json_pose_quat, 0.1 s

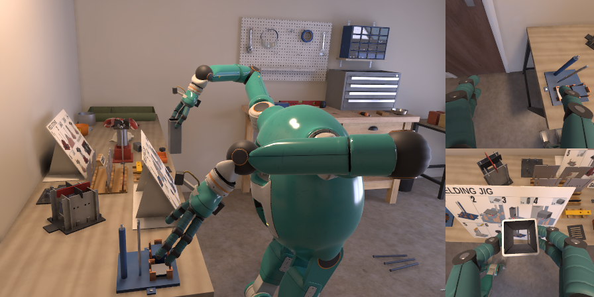R 374 -372 1127, 49 2 -87, 5 -100 1, 45, tips 0 -30 145, 12 31 146, -12 31 147. L 488 389 1059, 64 -11 -76, -17 -98 0, 126, tips 0 75 145, 12 -74 147, -12 -74 147. Base. Camera 562 1065 1463, -25 -92 -29, -97 25 4
{"right": {"position": [0.374, -0.372, 1.127], "rotation": [0.004, -0.967, -0.026, -0.254], "gripper": 0.045, "thumb": [0.000, -0.030, 0.145], "index": [0.012, 0.031, 0.146], "middle": [-0.012, 0.031, 0.147]}, "left": {"position": [0.488, 0.389, 1.059], "rotation": [0.030, 0.935, -0.081, 0.345], "gripper": 0.126, "thumb": [0.000, 0.075, 0.145], "index": [0.012, -0.074, 0.147], "middle": [-0.012, -0.074, 0.147]}, "base": [0.000, 0.000, 0.000]}

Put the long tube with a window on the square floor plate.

{"right": {"position": [0.381, -0.319, 1.130], "rotation": [0.003, -0.967, -0.022, -0.253], "gripper": 0.030, "thumb": [0.000, -0.004, 0.135], "index": [0.012, 0.010, 0.140], "middle": [-0.012, 0.009, 0.141]}}
